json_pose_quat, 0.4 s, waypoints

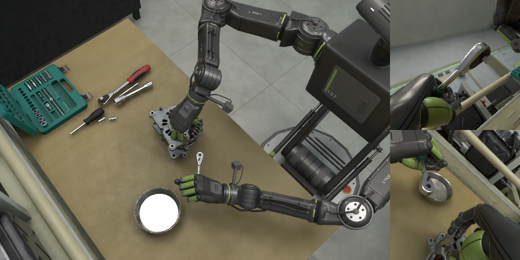R 523 -269 899, 1 0 -100, 100 7 1, 19, tips 15 30 124, 24 64 125, 6 64 125, -10 40 65, -22 39 59. L 665 -146 913, 74 -58 -34, -21 28 -94, 0, tips 26 -67 106, 21 -44 62, 5 -40 64, -10 -36 59, -18 -33 50. Camera 855 181 1968, -30 -37 -88, -76 65 -1
{"right": {"position": [0.523, -0.269, 0.899], "rotation": [0.006, 0.683, 0.731, 0.004], "gripper": 0.019, "thumb": [0.015, 0.030, 0.124], "index": [0.024, 0.064, 0.125], "middle": [0.006, 0.064, 0.125], "ring": [-0.010, 0.040, 0.065], "little": [-0.022, 0.039, 0.059]}, "left": {"position": [0.665, -0.146, 0.913], "rotation": [0.273, -0.327, 0.750, -0.505], "gripper": 0.000, "thumb": [0.026, -0.067, 0.106], "index": [0.021, -0.044, 0.062], "middle": [0.005, -0.040, 0.064], "ring": [-0.010, -0.036, 0.059], "little": [-0.018, -0.033, 0.050]}}

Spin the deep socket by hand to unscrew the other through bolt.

{"right": {"position": [0.525, -0.269, 0.899], "rotation": [0.004, 0.920, 0.391, 0.007], "gripper": 0.020, "middle": [0.006, 0.065, 0.125], "ring": [-0.010, 0.040, 0.066], "little": [-0.022, 0.040, 0.059]}, "left": {"rotation": [0.272, -0.328, 0.751, -0.505], "thumb": [0.027, -0.084, 0.091], "index": [0.020, -0.040, 0.061], "middle": [0.005, -0.040, 0.063], "ring": [-0.012, -0.038, 0.057], "little": [-0.016, -0.036, 0.049]}}
